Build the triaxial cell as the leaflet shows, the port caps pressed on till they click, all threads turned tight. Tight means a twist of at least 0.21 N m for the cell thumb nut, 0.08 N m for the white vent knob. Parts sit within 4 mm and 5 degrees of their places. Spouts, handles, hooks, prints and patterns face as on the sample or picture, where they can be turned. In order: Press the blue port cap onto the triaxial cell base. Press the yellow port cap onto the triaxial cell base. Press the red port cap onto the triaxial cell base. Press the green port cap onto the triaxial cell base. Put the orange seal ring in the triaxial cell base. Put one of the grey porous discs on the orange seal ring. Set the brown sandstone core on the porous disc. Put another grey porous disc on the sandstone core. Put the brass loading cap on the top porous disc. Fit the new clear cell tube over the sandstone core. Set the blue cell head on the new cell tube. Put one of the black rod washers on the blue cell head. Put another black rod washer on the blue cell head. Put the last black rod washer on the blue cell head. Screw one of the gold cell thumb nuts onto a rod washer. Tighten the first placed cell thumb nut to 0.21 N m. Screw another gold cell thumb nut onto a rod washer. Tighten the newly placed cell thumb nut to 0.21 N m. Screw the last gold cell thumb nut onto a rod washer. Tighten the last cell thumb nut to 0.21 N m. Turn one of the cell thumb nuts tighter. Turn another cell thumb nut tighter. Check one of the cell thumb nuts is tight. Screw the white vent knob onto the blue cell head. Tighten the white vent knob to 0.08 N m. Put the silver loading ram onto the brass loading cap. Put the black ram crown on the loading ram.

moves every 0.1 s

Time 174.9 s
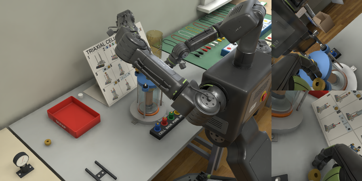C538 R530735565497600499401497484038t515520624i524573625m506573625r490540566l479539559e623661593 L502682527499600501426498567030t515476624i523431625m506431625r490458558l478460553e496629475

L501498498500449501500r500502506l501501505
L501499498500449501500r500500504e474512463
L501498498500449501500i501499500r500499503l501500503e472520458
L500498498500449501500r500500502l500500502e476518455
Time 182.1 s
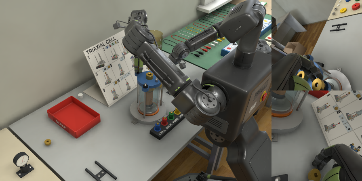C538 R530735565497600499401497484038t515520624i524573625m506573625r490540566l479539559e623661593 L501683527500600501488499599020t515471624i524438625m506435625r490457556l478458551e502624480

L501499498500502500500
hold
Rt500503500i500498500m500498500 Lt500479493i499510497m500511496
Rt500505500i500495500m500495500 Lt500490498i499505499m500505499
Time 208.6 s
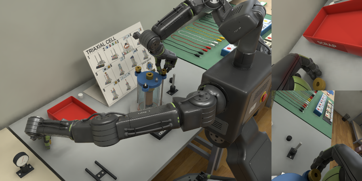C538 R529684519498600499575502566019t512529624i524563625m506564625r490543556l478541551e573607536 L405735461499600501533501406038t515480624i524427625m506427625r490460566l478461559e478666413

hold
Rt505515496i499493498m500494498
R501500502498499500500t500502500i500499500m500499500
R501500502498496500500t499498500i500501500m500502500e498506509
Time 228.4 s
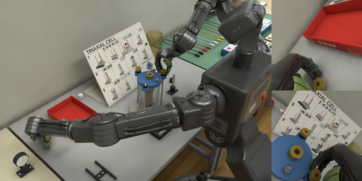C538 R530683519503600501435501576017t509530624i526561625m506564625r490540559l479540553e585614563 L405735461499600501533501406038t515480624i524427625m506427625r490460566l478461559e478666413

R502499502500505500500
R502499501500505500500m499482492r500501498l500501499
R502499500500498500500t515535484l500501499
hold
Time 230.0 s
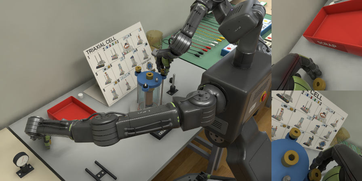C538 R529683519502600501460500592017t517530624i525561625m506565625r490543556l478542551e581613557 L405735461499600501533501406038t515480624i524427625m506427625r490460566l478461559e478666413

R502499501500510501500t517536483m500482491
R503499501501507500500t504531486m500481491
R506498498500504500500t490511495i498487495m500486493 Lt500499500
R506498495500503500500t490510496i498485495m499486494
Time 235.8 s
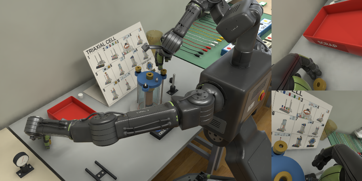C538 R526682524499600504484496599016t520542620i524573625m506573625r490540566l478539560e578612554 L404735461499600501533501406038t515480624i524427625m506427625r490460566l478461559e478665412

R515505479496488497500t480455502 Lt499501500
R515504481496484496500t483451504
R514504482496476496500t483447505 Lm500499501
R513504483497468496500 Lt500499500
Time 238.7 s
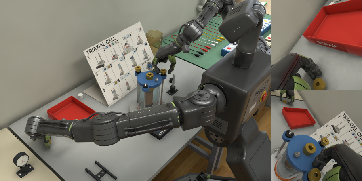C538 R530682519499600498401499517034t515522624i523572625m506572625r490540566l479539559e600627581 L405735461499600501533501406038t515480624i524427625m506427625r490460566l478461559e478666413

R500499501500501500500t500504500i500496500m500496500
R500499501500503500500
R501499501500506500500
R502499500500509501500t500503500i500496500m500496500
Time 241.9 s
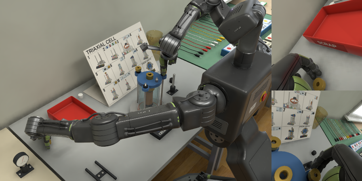C538 R530683519498600501510500599019t514529624i523564625m507564625r490543556l478542551e575613550 L405735461499600501533501406038t515480624i524427625m506427625r490460566l478461559e478666413

R502499500501514501500
R502499500501514500500
R501499500500514500500
R501499501500514500500
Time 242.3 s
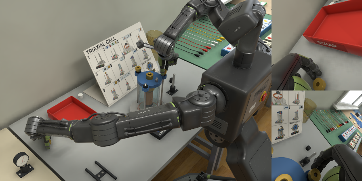C538 R530684519498600501531499595019t514530624i523564625m507564625r490543556l478542551e573614548 L405735461499600501533501406038t515480624i524427625m506427625r490460566l478461559e478666413

R502499500500513500500t508533486i498483494m499483492
R502499500501513500500e493507498
R501499500501510500500
R501499500500506501500
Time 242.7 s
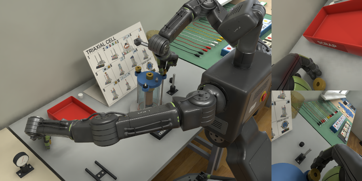C538 R530684519499600502548499588019t514530624i524563625m507564625r490543556l478542551e570616547 L405735461499600501533501406038t515480624i524427625m506427625r490460566l478461559e478666413

R502499500500505501500
R501499500500505500500
R501499501500505500500e499498494
R501498501500505500500e500495493
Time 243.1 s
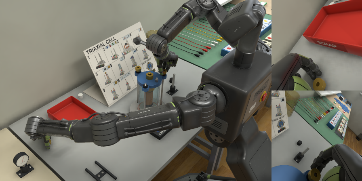C538 R530684519499600501554499584019t514529624i524563625m507564625r490543556l478542551e570616546 L405735461499600501533501406038t515480624i524427625m506427625r490460566l478461559e478666413

R502498500501505500500e500494491
R502499500501505500500t509533485i497483493e500493490
R502499500500505500500e501493490
R502498500500505500500e501493490
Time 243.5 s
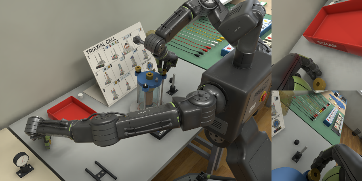C538 R530684519499600502560499580019t514529624i524563625m507564625r490543556l478542551e571612543 L405735461499600501533501406038t515480624i524427625m506427625r490460566l478461559e478666413

R502498500500505500500e500494490
R501498500500505500500e500494490
R502498500500505500500e500495491
R502498500500505501500e500495491
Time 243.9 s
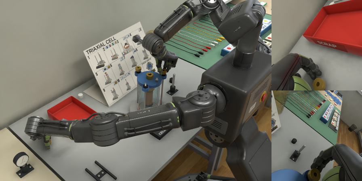C538 R530684519499600502565499576019t514529624i524564625m507564625r490543556l478542551e572610539 L405735461499600501533501406038t515480624i524427625m506427625r490460566l478461559e478666413

R502498500501505500500e500496490
R502498500501505500500e499496490
R502498500500505500500t509533485m498482491e499497491
R502498500500505500500e500497491
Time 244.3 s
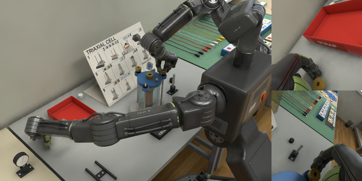C538 R530684519499600502570499571019t514529624i524564625m507564625r490543556l478542551e572607536 L405735461499600501533501406038t515480624i524427625m506427625r490460566l478461559e478666413

R502498500500505500500e499497491
R502498500500505500500e499497492
R502498500500505500500e499498491
R502499500500500500500e498502499 L502498500
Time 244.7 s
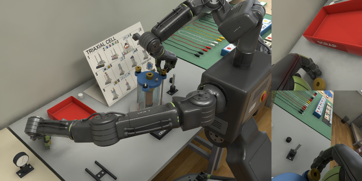C538 R530684519500600502575499566019t515529624i524564625m507564625r490543556l478542551e573606533 L405735461499600501533501406038t515480624i524427625m506427625r490460566l478461559e478666413

hold
hold
hold
hold
R502499500500504500500e499498493
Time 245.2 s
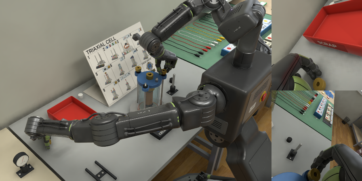C538 R530684519500600502573499568019t515529624i523564625m507564625r490543556l478542551e573606534 L405735461499600501533501406038t515480624i524427625m506427625r490460566l478461559e478666413

R502499500500508501500e499496487
R502499500501508501500
R502498500501506500500e499499490
R502498500500503500500
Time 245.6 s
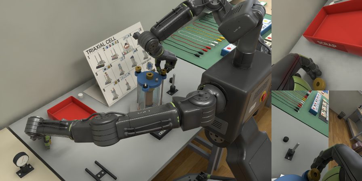C538 R530684519499600503580499561019t515529624i523564625m507564625r490543556l478542551e573605530 L405735461499600501533501406038t515480624i524427625m506427625r490460566l478461559e478666413

hold
hold
R502499500500501500500
Rt506519494i499490497m499490496
R502498500500499500500t501502500i500499500m500499500
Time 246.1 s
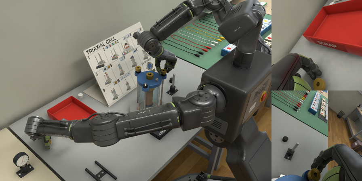C538 R530684519499600502580499560019t515529624i524564625m507564625r490543556l478542551e573604529 L405735461499600501533501406038t515480624i524427625m506427625r490460566l478461559e478666413

R502499500500496500500t500498500i500502500m500502500e498503504
R501499500499492500500t500497500i499504500m500504500e498505510
R501499501498485499500t500496500i499504500m500504500e498507517
R501499501498475499500t500497500m500503500e499511524
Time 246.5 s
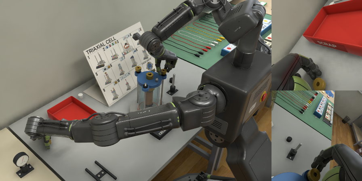C538 R530684519500600501571500570027t515526624i523568625m507568625r490543556l478542551e573606534 L405735461499600501533501406038t515480624i524427625m506427625r490460566l478461559e478666413

R501500501498467499500i500501500r500499502l500499501e499516532
R502500501498461499500i500501500r500498504l500499504e499523537
R501499501498458499500r500497505l500499503e502521535
R501499500498457500500r500499506l501499505
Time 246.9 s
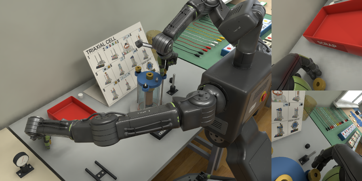C538 R530684519501600498522502598030t514524624i523569625m507569625r490541559l478540554e574614549 L405735461499600501533501406038t515480624i524427625m506427625r490460566l478461559e478666413

R501499500498457500500e516496518
R502499500499456499500r500500504l500500503
R502499499499456499500m499501500l500500502
R502500500499457499500r500500502l500500502
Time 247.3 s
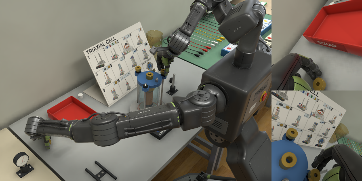C538 R530683519502600498456503590030t514524624i523569625m507569625r490540565l478540558e582614559 L405735461499600501533501406038t515480624i524427625m506427625r490460566l478461559e478666413

R501499501499457499500
R501499500499457499500r500500501
R502499499499459499500l501499501
R503500500499463499500
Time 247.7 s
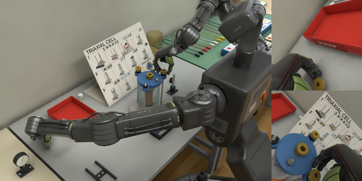C538 R530683519503600500411503546031t514524624i523569625m506570625r490540566l478540559e592620573 L405735461499600501533501406038t515480624i524427625m506427625r490460566l478461559e478666413

R502499500499473500500
R501499500500487500500
R501499500
hold
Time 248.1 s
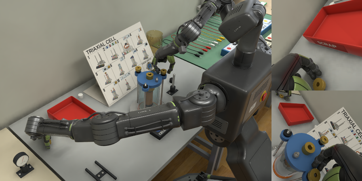C538 R530682519503600501403503522031t514524624i523569625m506570625r490540566l479539560e597625578 L405735461499600501533501406038t515480624i524427625m506427625r490460566l478461559e478666413

hold
R502499501500501501500t501504500i500495500m500495500
R502499501500503501500
R502499500500506500500i500495500m500495500
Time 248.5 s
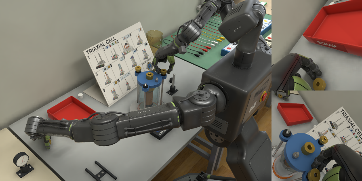C538 R530682520502600501403502524025t515526624i523566625m506567625r490540566l479539560e597625578 L405735461499600501533501406038t515480624i524427625m506427625r490460566l478461559e478666413

R501499500500509500500t500498501i501500500m500495500
R501499500501512501500m500498500
R502499500501513501500t501512497i499493498m500495498r500500499l500500499
R502499500501514501500t502524492i498488496m500490495r500500497l500500497
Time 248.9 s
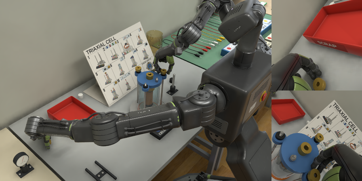C538 R530682519502600501408502540023t515526624i524565625m506564625r490540566l479539559e593622575 L405735461499600501533501406038t515480624i524427625m506427625r490460566l478461559e478666413

R502499500501514500500t502524492i498488496l501500497
R502499500501514500500t503523492i498488496m500489495r500500497
R502499500501514501500t504524491i498488496m499488494r500500497l501501497
R502499501501514501500t506527490i498486496m499486494
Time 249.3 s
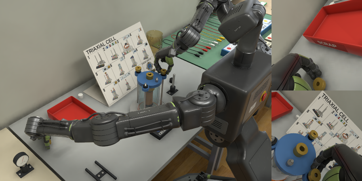C538 R530683519502600501419501558019t512529623i524563625m507564625r490540562l479539556e589619570 L405735461499600501533501406038t515480624i524427625m506427625r490460566l478461559e478666413

R502498501501514501500t508530488i498485495m499484493r500500497l500500498
R502498501501514501500t509532486i497484494m499483492r500500497l500500498e491492487
R502499501501513500500l500500498
R502499501501510500500t511531486r500501497l500501498
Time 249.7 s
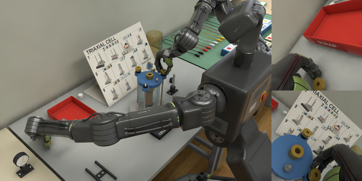C538 R530683519502600501432500573017t510530623i525562625m505564625r490540559l479540553e585617565 L405735461499600501533501406038t515480624i524427625m506427625r490460566l478461559e478666413

R502498501501507500500
R502499501500497500500
R502499501499495500500t513531487i496484494r499501499l500501499
hold
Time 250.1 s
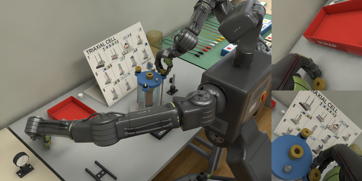C538 R530683519502600501432500573017t511530623i525562625m505563624r490541557l479541552e585617565 L405735461499600501533501406038t515480624i524427625m506427625r490460566l478461559e478666413

hold
Rt512532486m501485493r500502499l500501500
R501499500500502500500
R501499500500506500500
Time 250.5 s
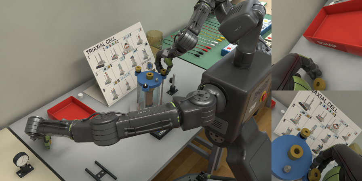C538 R530683519502600501434500575018t511530623i525562625m506563624r490543556l478542551e585617565 L405735461499600501533501406038t515480624i524427625m506427625r490460566l478461559e478666413

R501499500501509500500
R501499500501510500500t513532486i496483493
R501499500500510501500
R502499500500510501500
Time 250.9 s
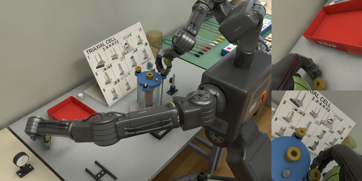C538 R530683519501600501445500583018t511530623i525562625m506563625r490543556l478542551e583616562 L405735461499600501533501406038t515480624i524427625m506427625r490460566l478461559e478666413

R502499500500509501500t515532486
R501499500501506500500
R502499500500498500500
hold
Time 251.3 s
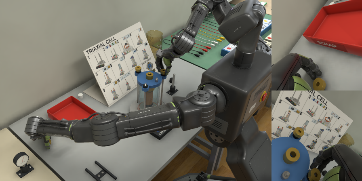C538 R530683519501600501447500585018t512530623i525563625m506563625r490543556l478542551e582616561 L405735461499600501533501406038t515480624i524427625m506427625r490460566l478461559e478666413

hold
Rt515532486i496482493
hold
hold
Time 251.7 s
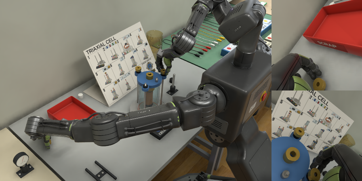C538 R530683519501600501446500584018t513530623i525563625m506563625r490543556l478542551e582616562 L405735461499600501533501406038t515480624i524427625m506427625r490460566l478461559e478666413

Rt513529489i496483494m499486494 Lt500498500i500502500m500502500
R501498500t506514496i497492497m499493497 Lt500495500i500505500m500505500
Rt499500500i500501500m500501500
R501497500t500497500i500503500m501503500 Lt500495500i500505500m500505500
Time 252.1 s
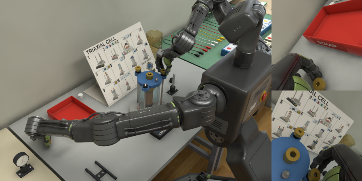C538 R530683519501600501447500585021t512528624i525564625m506565625r490543556l478542551e582616562 L405735461499600501533501406029t515475624i524432625m506431625r490460566l478461559e478666413

R501496500t501496500i500504500m501504500 Lt500496500i500505500m500505500
R501496500t502491500i500509500m500509500r500499502l500499501 Lt500496500i500505500
R502492500t502492500i499507500m500508500r500498506l501498505 Lt500499500i500505500m500505500
R504487504500499500500t502495500m500505500r500499504l500499503 Lt500501500i499500500m500505500
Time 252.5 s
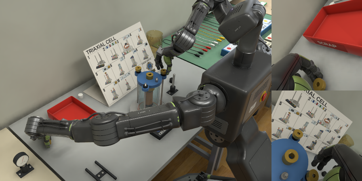C538 R530680519501600501447500585038t514520624i525572625m506573625r490542560l478540554e583615562 L405735461499600501533501406024t515474625i524436626m506436625r490460566l478461559e478666413

R510490517499494500500i499501500r500497504l501498505 Lt500495499i499502500m500501500
R517497531499489500500t500501500r500498504l500499504 Lt501489498i499503499m500501499r500500498l501499498
R522504540499486500500t500501501l501499504 Lr500500497
R523509543499485500500 Li500505499m500504499l501499497
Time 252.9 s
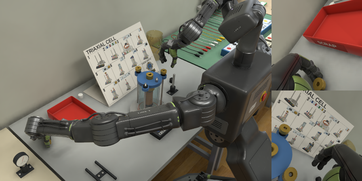C538 R536680534500600501433500574038t515520624i524573625m506574625r490539564l479539559e597618574 L405735461499600501533501406022t515472625i524435626m506435625r490460564l479460558e478666413

R523511543499485500500i499500500r500500502e557525536 L502496500t500491498i499506498m500505498r500500497
R523511542499485500500l500500501e561527529 L501494499r500500497l500500498
R523510542499484500500r500501501e564531523 L501488499l500500498
R523510542499484500500r500501501e565533516 L502480500t501490498r500500497l500500498
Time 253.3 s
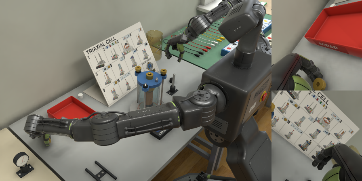C538 R545684553500600500418500557038t515520625i523573625m506574625r490540566l478539560e623631588 L405732461499600501533501406022t515472625i524436625m506436625r490460561l479460555e478665412

R522510542499485500500e561532508 L505467502500498500500l500499498
R520510538499487500500e551527501 L510457503500494500500r500499497l500499498
R515506527499490501500 L520456505499488500500t501489497l500499498
R510503517500494501500 L529463508499483500500t501487496i499507498m500505498r500499498l500499498
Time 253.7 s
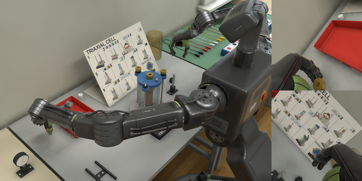C538 R552688568498600499409499542038t515520625i523573625m506574625r490540566l478539560e646642589 L411715463499600500545501411022t515472625i524435625m506436625r490459558l478459552e481655403

R505501509500497500500 L534472511500479500500r500499498
R502500503 L537480513500478500500
L538484514500477500500r499499499e510499482
L540484514500475499500e507505487
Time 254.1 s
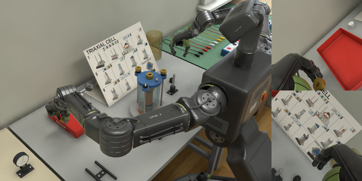C538 R553688570499600499409499540038t515520625i523573625m506574625r490540566l478539560e648644589 L428707469500600501571501430021t515472624i524435625m506436625r490458556l478458551e488651391

L542482514500474500500
L544481515500472500500
L547480517500471500500
L548480517500470500500
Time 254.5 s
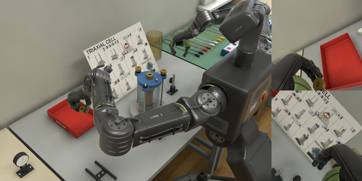C538 R553688570499600499409499540038t515520625i523573625m506574625r490540566l478539560e648644589 L447700476500600501594500465021t515472624i524435625m506436625r490458556l478458551e488650391

L548480517500470500500e488474531
L548480517500470499500
L549480516499470499500
L549481516499470499500e493465555
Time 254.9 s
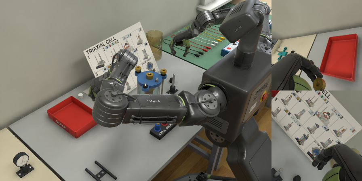C538 R553688570499600499409499540038t515520625i523573625m506574625r490540566l478539560e648644589 L468692484500600501600500509021t515472624i524436625m506436625r490458556l478458551e482639407

L549481516499470499500e501459559
L549481516499470499500e511453560
L549481516499470499500e523448558
L549481515499470499500e533448555
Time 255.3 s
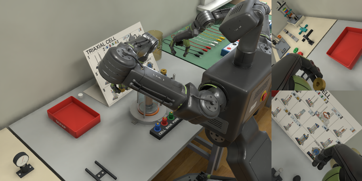C538 R553688570499600499409499540038t515520625i523573625m506574625r490540566l478539560e648644589 L488683491500600501586500552021t515472624i524435625m506436625r490458556l478458551e487619432

L549481515499470499500e541452550
L548481514499471498500e547456544
L544483514499473498500e549463537
L532492510500480499500e535479527
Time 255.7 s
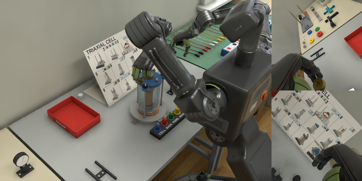C538 R553688570499600499409499540038t515520625i523573625m506574625r490540566l478539560e648644589 L507676498499600500558500581021t515472624i524436625m506436625r490458556l478458551e506600451

L519501506500488499500e516494516
L508503502500494498500
hold
hold
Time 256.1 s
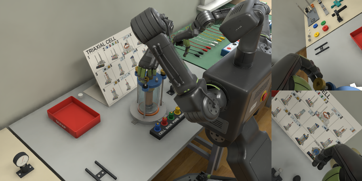C538 R553688570499600499409499540038t515520625i523573625m506574625r490540566l478539560e648644589 L510677499501600500551500586021t515472624i524435625m506436625r490458556l478458551e510598455

hold
L501499499
hold
L499500498
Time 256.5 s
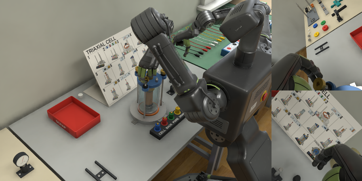C538 R553688570499600499409499540038t515520625i523573625m506574625r490540566l478539560e648644589 L511677499501600500552499586021t515472624i524435625m506436625r490458556l478458551e510598455

R499499498 L498500497
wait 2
R500499498
hold
L500499499501500500500
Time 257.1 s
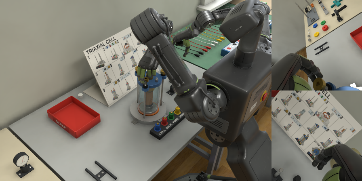C538 R553688570499600499409499540038t515520625i523573625m506574625r490540566l478539560e648644589 L510678499501600500552499586021t515472624i524435625m506436625r490458556l478458551e509598455

L501499501502500500500
L501501501t500488497i500507499r500499500
L500506500501500501500
L500510499
